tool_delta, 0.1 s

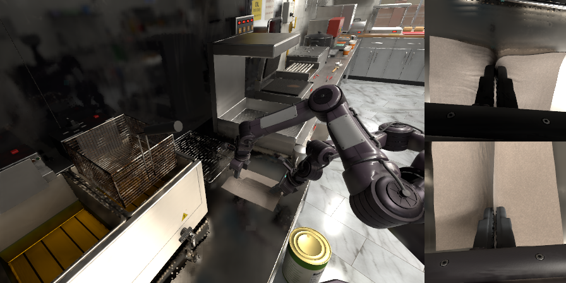R 221 690 626, -47 82 33, 58 0 81, 3. L 72 691 733, -14 99 10, 58 0 81, 3. Camera 720, -4 55 83, 100 7 0

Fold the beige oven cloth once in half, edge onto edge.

R518500477503500502502 L508500471503500500498
